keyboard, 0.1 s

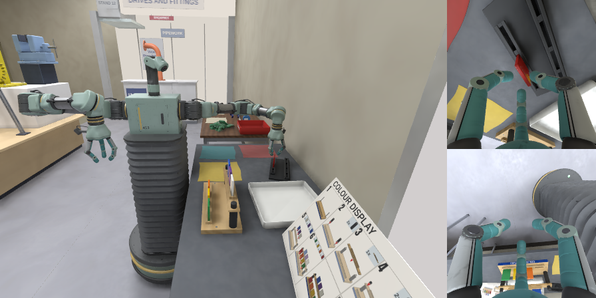R -514 387 862, 1 100 0, 56 0 83, 44, tips 0 -30 146, 26 15 147, -26 15 146. L 318 504 1228, 0 100 1, 97 0 -24, 33, tips 0 25 147, 22 -12 146, -21 -12 147. Base. Camera 617, 1 37 93, 100 -1 0

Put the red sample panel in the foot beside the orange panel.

L> d1 f4 x1
